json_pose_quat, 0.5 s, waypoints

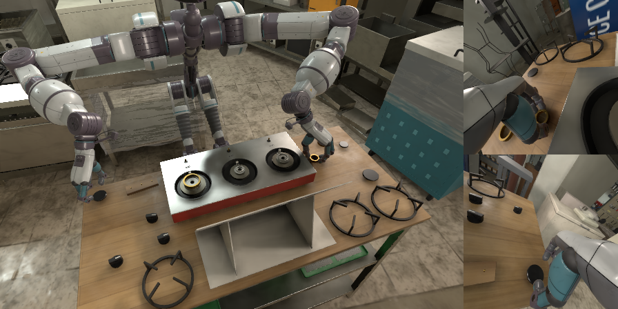R 585 -521 35, 1 -1 -100, 86 -50 1, 32, tips 24 22 136, 24 94 137, 8 54 93. L 694 336 20, 0 0 -100, -65 -76 0, 32, tips 22 -32 152, 34 -85 154, 9 -85 154. Base. Camera 1336 -237 817, -68 22 -70, 33 94 -2
{"right": {"position": [0.585, -0.521, 0.035], "rotation": [0.006, 0.867, 0.499, 0.002], "gripper": 0.032, "thumb": [0.024, 0.022, 0.136], "index": [0.024, 0.094, 0.137], "middle": [0.008, 0.054, 0.093]}, "left": {"position": [0.694, 0.336, 0.020], "rotation": [0.002, 0.937, -0.348, 0.003], "gripper": 0.032, "thumb": [0.022, -0.032, 0.152], "index": [0.034, -0.085, 0.154], "middle": [0.009, -0.085, 0.154]}, "base": [0.000, 0.000, 0.000]}

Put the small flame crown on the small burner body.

{"right": {"position": [0.585, -0.520, 0.035], "middle": [0.008, 0.054, 0.094]}, "left": {"position": [0.696, 0.313, 0.090], "rotation": [0.001, 0.937, -0.348, 0.002], "gripper": 0.017, "thumb": [0.023, -0.042, 0.151], "index": [0.033, -0.079, 0.153], "middle": [0.009, -0.079, 0.153]}}
